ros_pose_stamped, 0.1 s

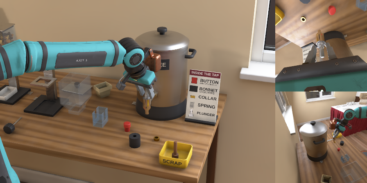R 433 -415 969, 39 -23 -89, 50 86 0, 33. Base. Camera -1035 -530 1731, 89 9 -46, 9 -100 -2
pose: {position: {x: 0.4326, y: -0.4155, z: 0.9690}, orientation: {x: 0.253, y: 0.939, z: -0.061, w: 0.225}}
gripper: {position: 0.0332}
base: {forward: 0.0000, left: 0.0000, turn_left: 0.000}

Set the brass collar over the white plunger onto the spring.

pose: {position: {x: 0.4326, y: -0.4151, z: 1.0000}, orientation: {x: 0.253, y: 0.939, z: -0.061, w: 0.225}}
base: {forward: 0.0000, left: 0.0001, turn_left: 0.000}
